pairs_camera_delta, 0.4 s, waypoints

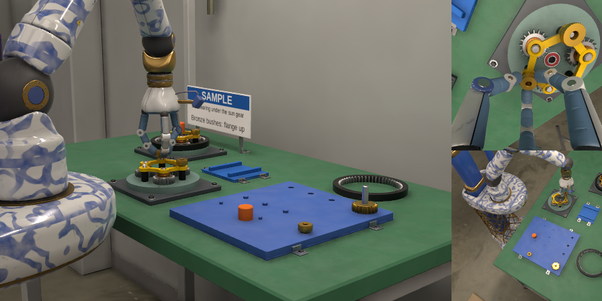R -148 -2 1483, 1 98 22, -69 17 -71, 20, tips 0 -16 146, 18 10 146, -16 9 145. Base. Camera 1223, 0 -98 -22

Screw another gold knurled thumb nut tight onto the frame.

position x=+0 y=+0 z=+0 rotation rx=+0.0 ry=+3.3 rz=+0.7 grip=-15 thumb thumb_x=+0 thumb_y=+11 thumb_z=-5 index index_x=-16 index_y=-9 index_z=-8 middle middle_x=+13 middle_y=-5 middle_z=-6 | base forward=+0 left=+0 turn_left=+0.0
